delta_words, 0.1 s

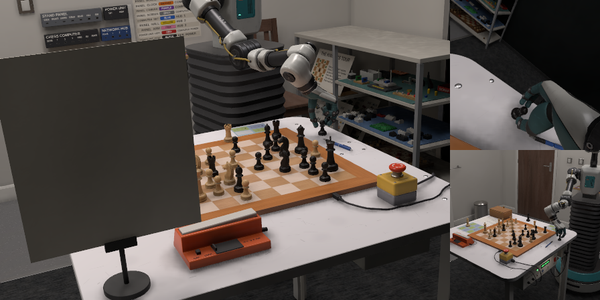R 281 549 1769, 0 100 0, 93 0 37, 27, tips 15 25 124, 24 66 125, 6 68 125, -10 40 66, -21 39 60. Base. Camera 591, -2 33 94, 100 7 0

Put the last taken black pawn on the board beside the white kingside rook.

R down 1 close 7t500504500i500495500m500496500r500500500l500500500
